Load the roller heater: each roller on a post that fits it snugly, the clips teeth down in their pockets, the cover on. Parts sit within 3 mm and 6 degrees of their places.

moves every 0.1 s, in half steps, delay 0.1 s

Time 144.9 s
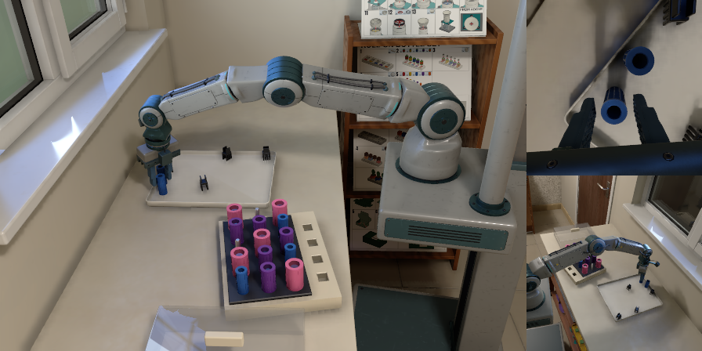C533 R419703566489598513577500564039e508621540

R500500500
hold
R500500500500500500480
hold
hold
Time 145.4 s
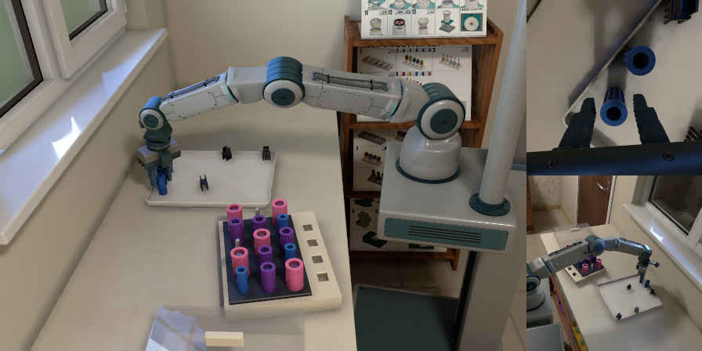C533 R419703565489598513577500564039e508621540

hold
R500492500
R500460500500500500492
R500424500
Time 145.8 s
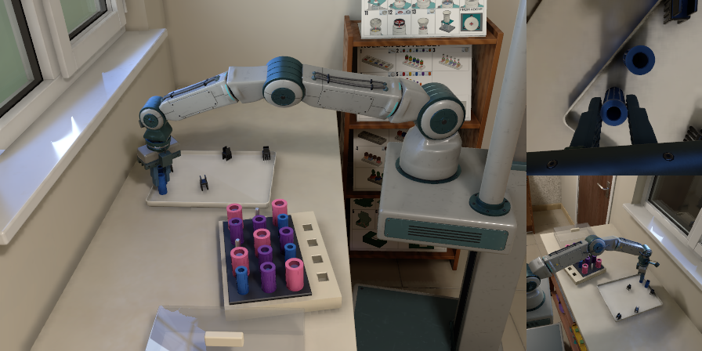C533 R419700565489598513577500564025e509620540

R503398497500496500500
R512394492500494500500
R532404476500494500500
R553418458500492500500e549402453
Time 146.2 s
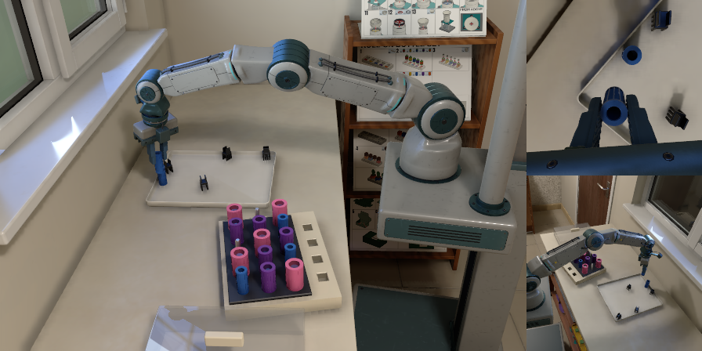C533 R420682564488598513575500566025e512611540

R573444442502492499500e560398442
R585470436501492497500e567404444
R590488432499492498500
R590496432499492498500
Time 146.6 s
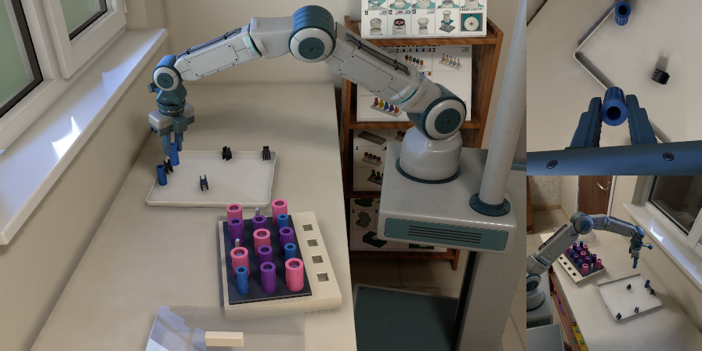C533 R438671550487598512570500571025e527585527

R592500431499490498500
R590500432500490500500
R590500432500492500500
R592500429501492497500
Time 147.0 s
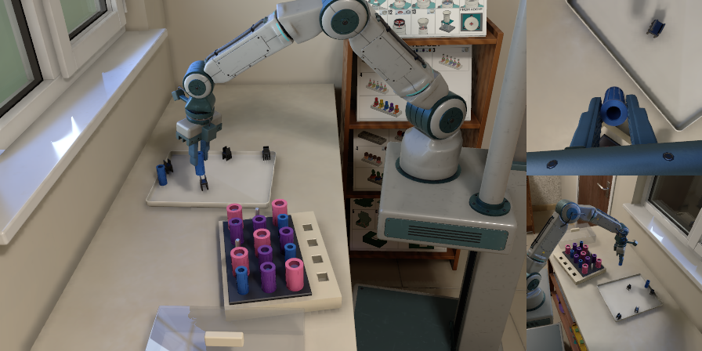C533 R457671535486598511565501576025e542572520

R590500430501492497500
R590500432500492500500
R590500432500492500500
R589504434499492498500
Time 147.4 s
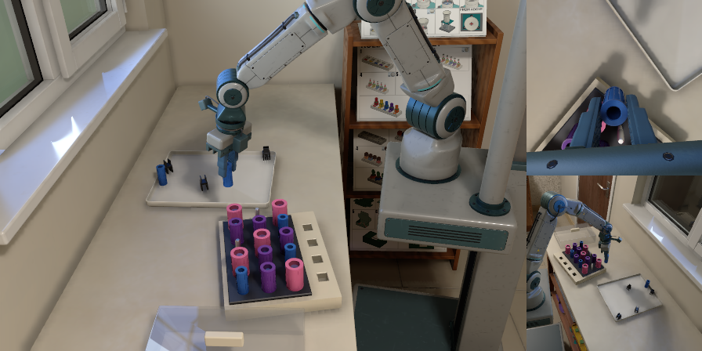C533 R474672522486598511561500579025e553566516

R577518441499492498500
R559528456
R534522475
R512508492500498500500
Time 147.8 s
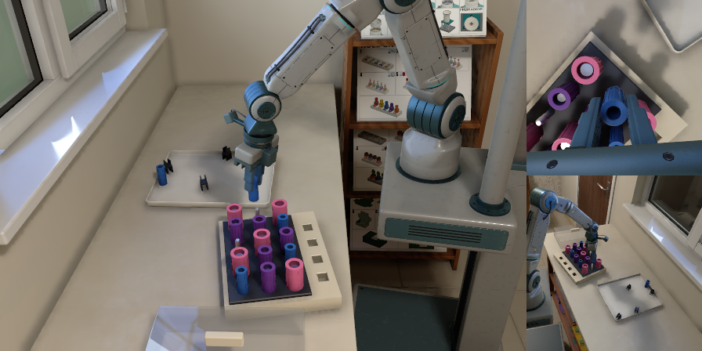C533 R488676510486598510558500582025e564561513

hold
hold
R498516501
R500534500
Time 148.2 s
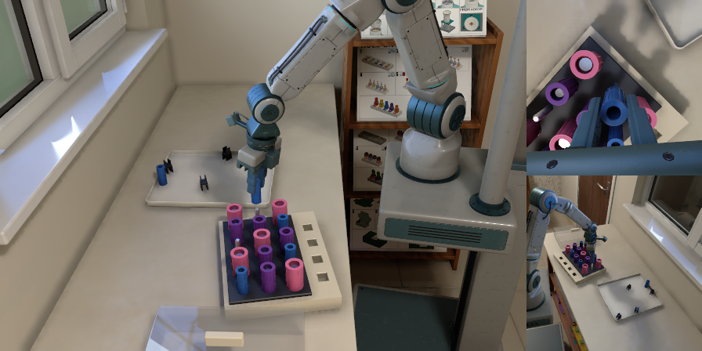C533 R488677511485598510557500582025e563562513

R501544502
R500544500
R500552500
R500558500
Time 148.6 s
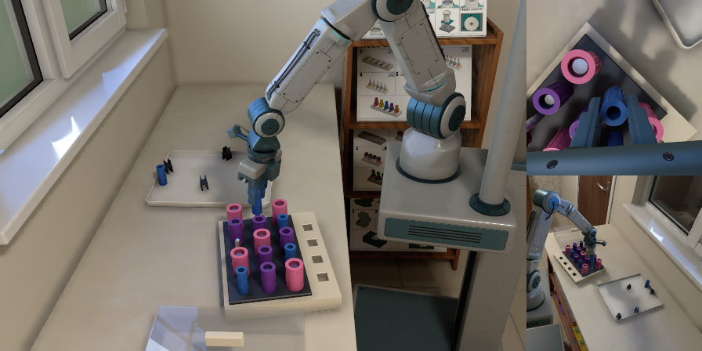C533 R488685511485598510557500582025e559564511

R501548502
R501530502
R500512500
hold
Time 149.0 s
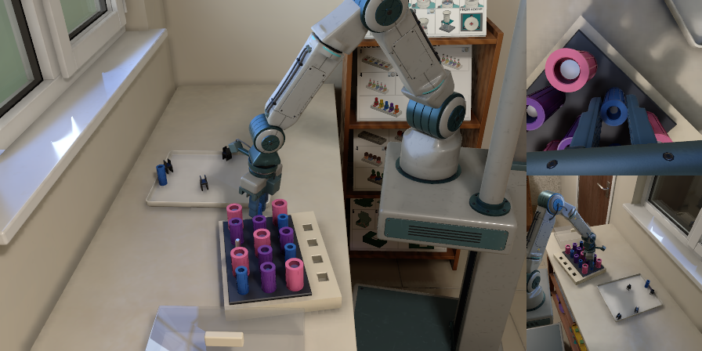C533 R488694511485598510557500582025e554569508

hold
R500502500499500498515
hold
hold
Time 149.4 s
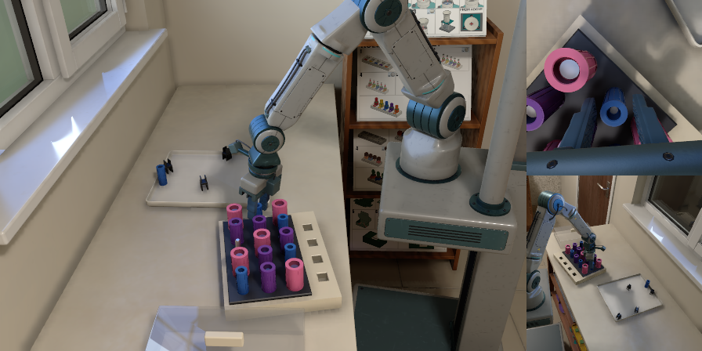C533 R488694511486599510557500582040e553569508

hold
R500478500
R499444503
R483426517501498502500
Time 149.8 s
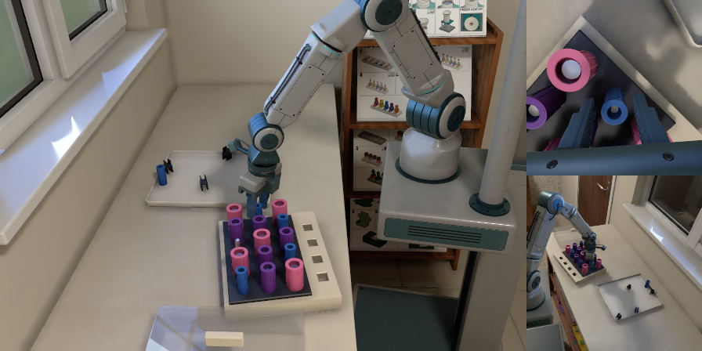C533 R488689511486599510557500582040e556566510

R455436541501494502500
R431460563501490502500e478502529
R421484575501488502500
R419498576501486502500
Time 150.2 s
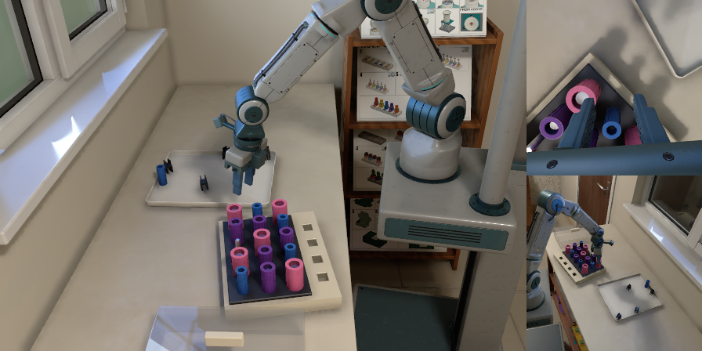C533 R476680522484598509552500586040e553566516

R416504579501486502500
R417506578501486504500
R417506576501484504500
R417506576501484504500
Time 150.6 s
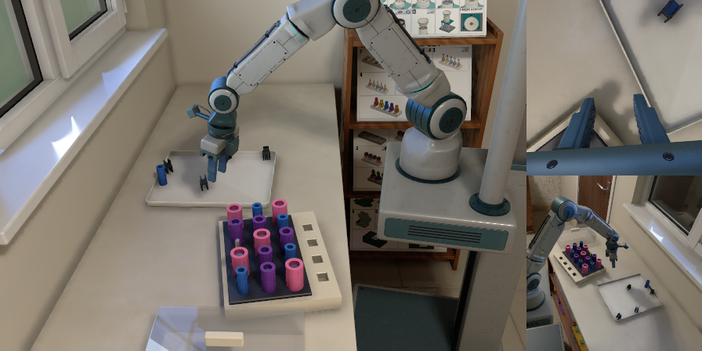C533 R461680537482598509544500590040e544570523

R417506578501484504500
R417506576501484504500
R419506576501486504500
R417506576501486504500
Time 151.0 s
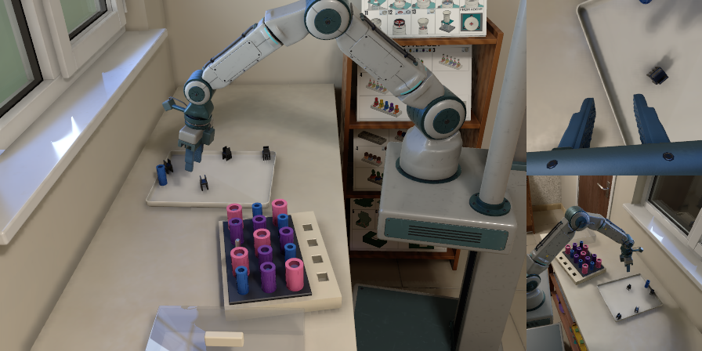C533 R444682553479598507533500595040e532579533

R417506576501486504500
R419508576499486504500
R419516576499486504500
R430530565499488504500
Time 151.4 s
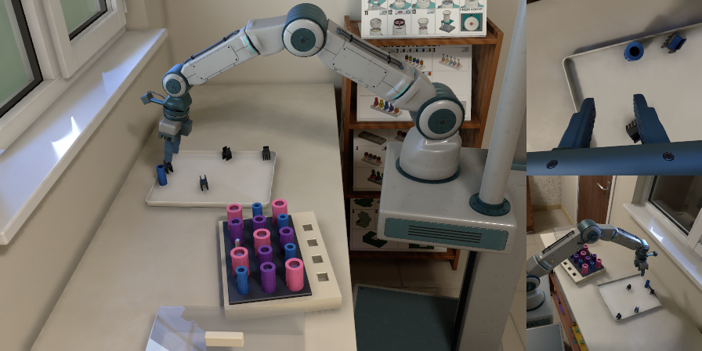C533 R425684571476597505521500598040e518597548

R447550549501492504500
R470546528501494504500
R487524511
hold
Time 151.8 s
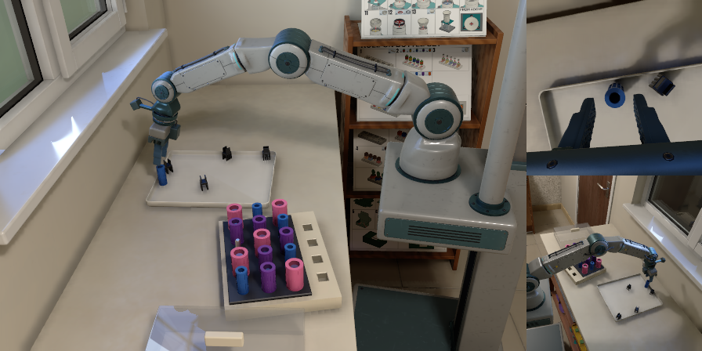C533 R417692578475597504517500599040e513608554

hold
hold
hold
R498524501
